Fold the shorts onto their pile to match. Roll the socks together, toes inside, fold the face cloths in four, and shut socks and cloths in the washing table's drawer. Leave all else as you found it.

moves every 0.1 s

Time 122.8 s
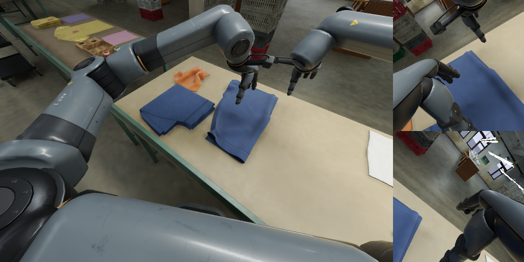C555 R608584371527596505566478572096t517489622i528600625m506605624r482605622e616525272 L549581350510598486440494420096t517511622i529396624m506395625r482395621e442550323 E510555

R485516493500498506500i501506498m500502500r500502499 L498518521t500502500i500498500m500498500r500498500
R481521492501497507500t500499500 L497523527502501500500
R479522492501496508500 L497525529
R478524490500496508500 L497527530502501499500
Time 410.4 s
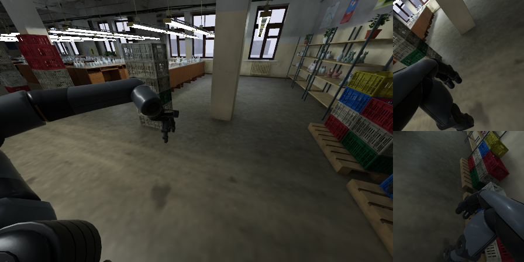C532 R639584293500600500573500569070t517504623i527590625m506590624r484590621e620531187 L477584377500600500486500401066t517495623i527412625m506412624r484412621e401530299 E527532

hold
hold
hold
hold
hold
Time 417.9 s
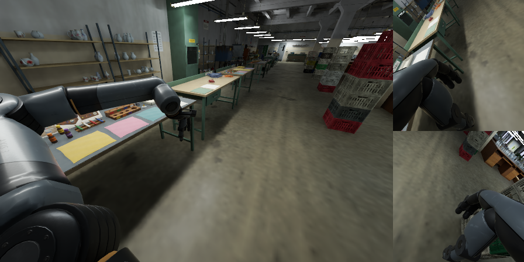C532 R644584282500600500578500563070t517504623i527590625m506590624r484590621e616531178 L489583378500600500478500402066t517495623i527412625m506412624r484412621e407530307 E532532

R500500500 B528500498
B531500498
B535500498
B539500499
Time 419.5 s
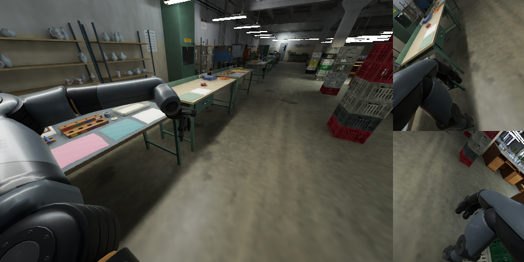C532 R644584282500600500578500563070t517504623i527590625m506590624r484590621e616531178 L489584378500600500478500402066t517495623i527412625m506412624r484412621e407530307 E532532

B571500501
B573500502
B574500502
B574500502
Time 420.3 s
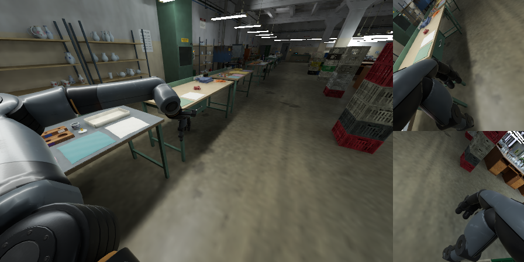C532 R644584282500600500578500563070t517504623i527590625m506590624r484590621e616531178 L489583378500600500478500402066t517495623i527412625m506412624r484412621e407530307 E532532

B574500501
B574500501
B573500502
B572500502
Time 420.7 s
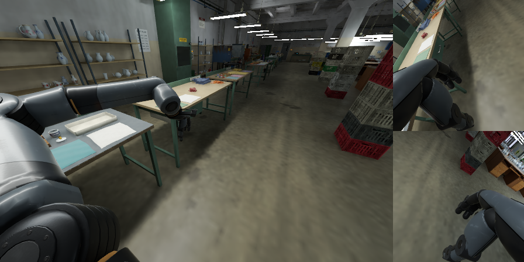C532 R644584282500600500578500563070t517504623i527590625m506590624r484590621e616531178 L489583378500600500478500402066t517495623i527412625m506412624r484412621e407530307 E532532

B570500502
B569500502
B568500502
B566500501
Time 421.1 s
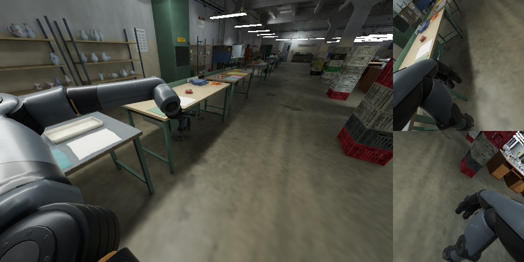C532 R644584282500600500578500563070t517504623i527590625m506590624r484590621e616531178 L489584378500600500478500402066t517495623i527412625m506412624r484412621e407530307 E532532

B564500501
B561500501
B559500501
B556500501
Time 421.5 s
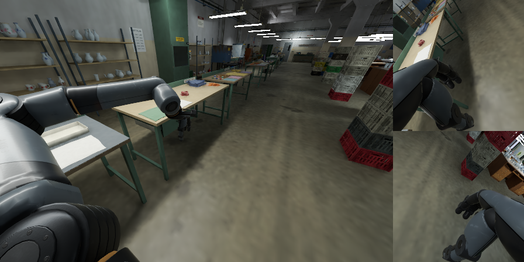C532 R644584282500600500578500563070t517504623i527590625m506590624r484590621e618531180 L489584378500600500478500402066t517495623i527412625m506412624r484412621e409530309 E532532

B553500501
B551500501
B548500501
B544500501
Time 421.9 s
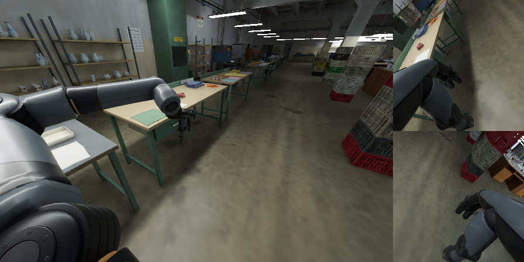C532 R644584282500600500578500563070t517504623i527590625m506590624r484590621e616531178 L489584378500600500478500402066t517495623i527412625m506412624r484412621e407530306 E532532

B541500501
B538500501
B534500501
B530500501
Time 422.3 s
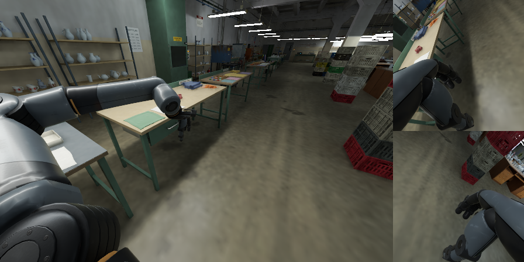C532 R644584282500600500578500563070t517504623i527590625m506590624r484590621e616531178 L489584378500600500478500402066t517495623i527412625m506412624r484412621e407530306 E532532

B526500501
B522500500
B519500500
B515500500
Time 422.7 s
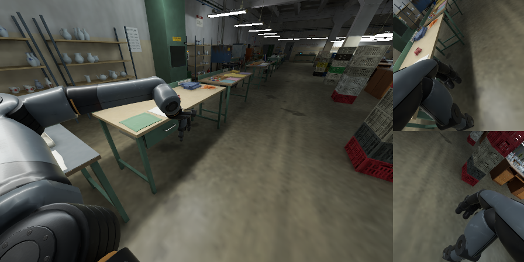C532 R644584282500600500578500563070t517504623i527590625m506590624r484590621e616531178 L489584378500600500478500402066t517495623i527412625m506412624r484412621e407530307 E532532

B510500500
B506500500
hold
hold
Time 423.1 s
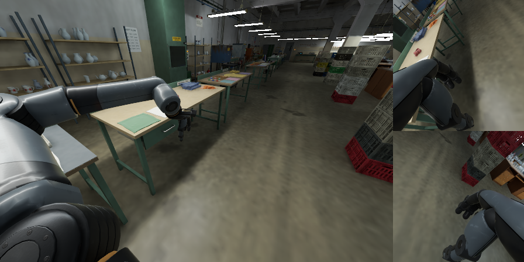C532 R644584282500600500578500563070t517504623i527590625m506590624r484590621e616531178 L489584378500600500478500402066t517495623i527412625m506412624r484412621e407530306 E532532

hold
hold
hold
E492503
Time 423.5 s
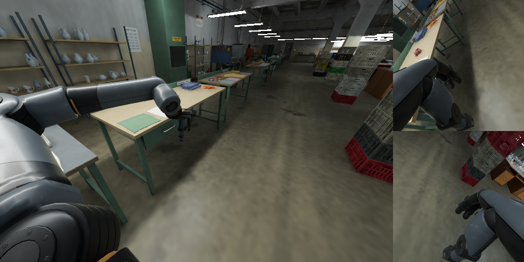C532 R644584282500600500578500563070t517504623i527590625m506590624r484590621e616531178 L489584378500600500478500402066t517495623i527412625m506412624r484412621e407530307 E532532

E468510
E435520
E408529
E397532
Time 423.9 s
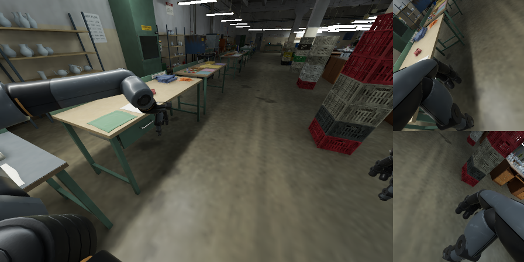C536 R629582312500600500562500578070t517504623i527590625m506590624r484590621e625529204 L456582372500600500500500400066t517495623i527412625m506412624r484412621e392529284 E519536

E408529
E438520
hold
hold
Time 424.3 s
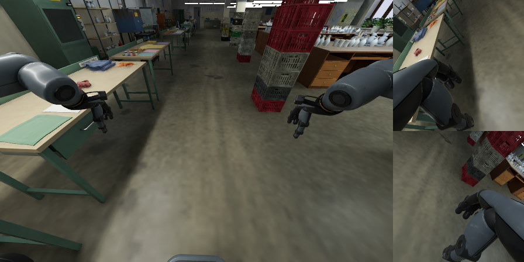C542 R596580348500600500535500594070t517504623i527590625m506590624r484590621e626527245 L413580351500600500532500405066t517495623i527412625m506412624r484412621e380527247 E501542

hold
hold
hold
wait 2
B503500500
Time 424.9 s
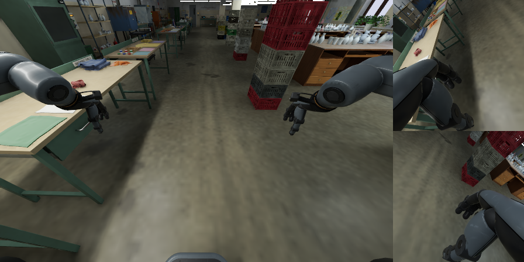C542 R594580350500600500533500594070t517504623i527590625m506590624r484590621e626527247 L411580350500600500533500406066t517495623i527412625m506412624r484412621e380527246 E500542

B508500500
B514500500
B520500500
B526500500
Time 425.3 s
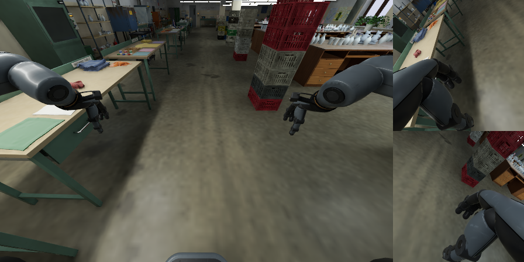C542 R594580350500600500533500594070t517504623i527590625m506590624r484590621e626527245 L411580350500600500533500406066t517495623i527412625m506412624r484412621e380527245 E500542

B532500500
B538500499
B543500499
B548500500
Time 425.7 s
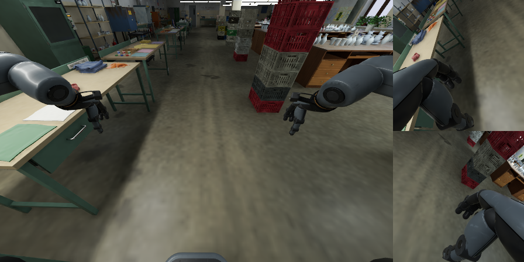C542 R594580350500600500533500594070t517504623i527590625m506590624r484590621e626527244 L411580350500600500533500406066t517495623i527412625m506412624r484412621e380527243 E500542

B553500500
B557500500
B561500499
B564500499
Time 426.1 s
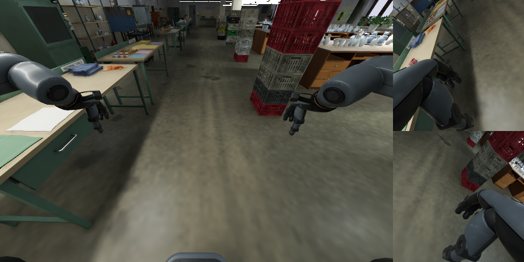C542 R594580350500600500533500594070t517504623i527590625m506590624r484590621e626527243 L411580350500600500533500406066t517495623i527412625m506412624r484412621e380527242 E500542

B567500500
B569500500
B571500500
B572500499
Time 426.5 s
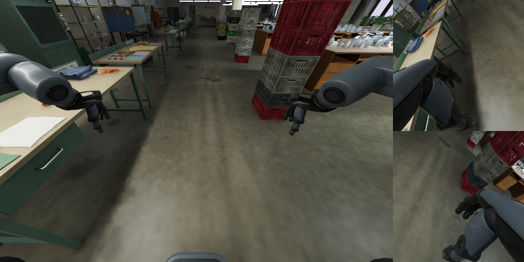C542 R594580350500600500533500594070t517504623i527590625m506590624r484590621e626527243 L411580350500600500533500406066t517495623i527412625m506412624r484412621e380527242 E500542

B572500499
B572500500
B571500500
B570500500
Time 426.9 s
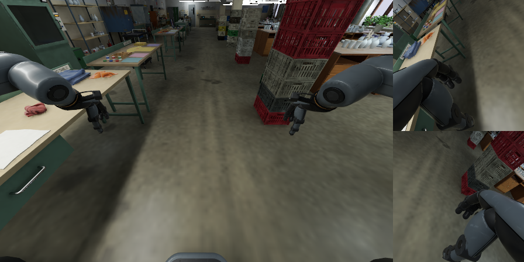C542 R594580350500600500533500594070t517504623i527590625m506590624r484590621e626527243 L411580350500600500533500406066t517495623i527412625m506412624r484412621e380527242 E500542

B569500499
B567500499
B564500500
B560500500
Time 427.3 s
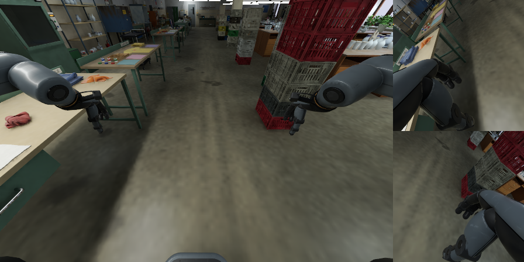C542 R594580350500600500533500594070t517504623i527590625m506590624r484590621e626527243 L411580349500600500533500406066t517495623i527412625m506412624r484412621e380527242 E500542

B556500500
B552500500
B548500500
B544500499
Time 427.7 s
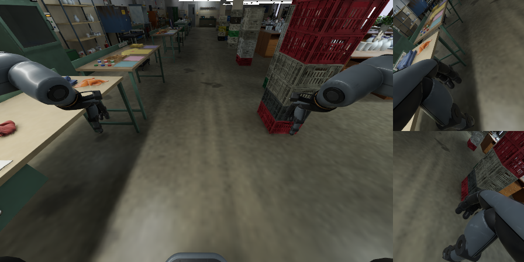C542 R594580350500600500533500594070t517504623i527590625m506590624r484590621e626527244 L411580349500600500533500406066t517495623i527412625m506412624r484412621e380527243 E500542

B538500499
B532500500
B526500500
B520500500
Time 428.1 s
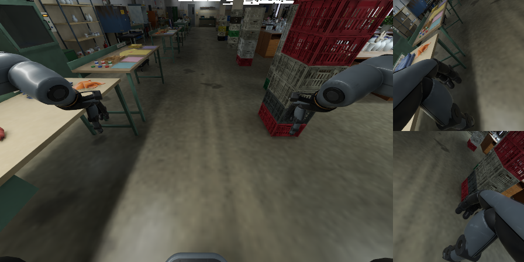C542 R594580350500600500533500594070t517504623i527590625m506590624r484590621e626527245 L411580349500600500533500406066t517495623i527412625m506412624r484412621e380527244 E500542

B514500500
B507500500
B502500501
B502500506
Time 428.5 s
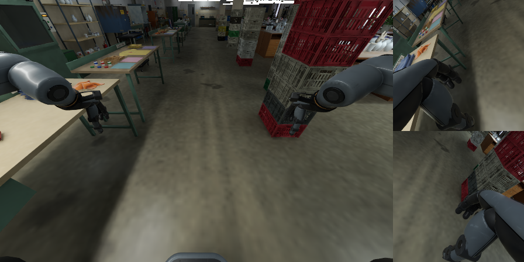C542 R594580350500600500533500594070t517504623i527590625m506590624r484590621e626527246 L411580350500600500533500406066t517495623i527412625m506412624r484412621e380527246 E500542

B503500513
B505500521
L499501501 B507500528
R499500501 B509500534
